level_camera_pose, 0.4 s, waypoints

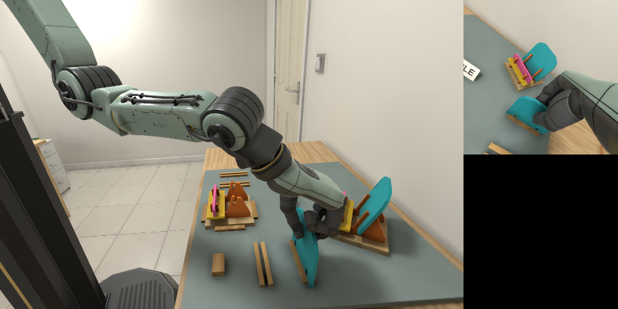R 121 306 317, 0 100 0, 100 0 2, 2, tips 20 46 149, 31 67 150, 8 67 150, -13 48 79. Camera 1241, -3 41 91, 100 6 0
R530577329500600500600500502002t500500500i500500500m500500500r500500500

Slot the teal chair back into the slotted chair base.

R530574329500600500600500502000t502519493i498492497m499489495r500500494
